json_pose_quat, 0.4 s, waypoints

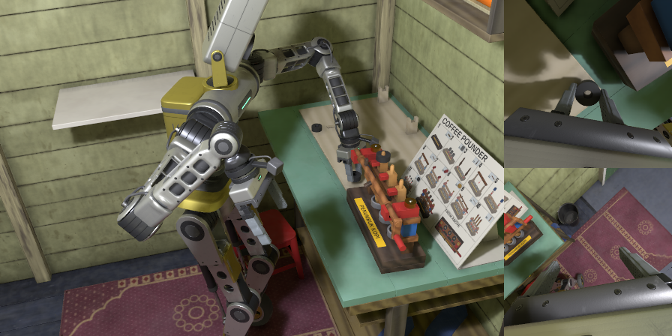R 336 -471 422, 42 0 -91, 0 -100 0, 110. L 399 249 51, 16 -7 -99, -39 -92 0, 42. Base. Camera 623 -1301 1162, -30 77 -57, 95 32 -7
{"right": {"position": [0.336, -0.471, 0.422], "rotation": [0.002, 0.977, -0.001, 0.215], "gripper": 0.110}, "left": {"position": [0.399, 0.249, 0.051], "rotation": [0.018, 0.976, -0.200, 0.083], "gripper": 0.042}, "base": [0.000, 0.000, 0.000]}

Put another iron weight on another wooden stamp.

{"right": {"position": [0.335, -0.471, 0.422], "rotation": [0.003, 0.977, -0.001, 0.214]}, "left": {"position": [0.396, 0.234, 0.204], "rotation": [0.017, 0.978, -0.192, 0.085], "gripper": 0.032}}
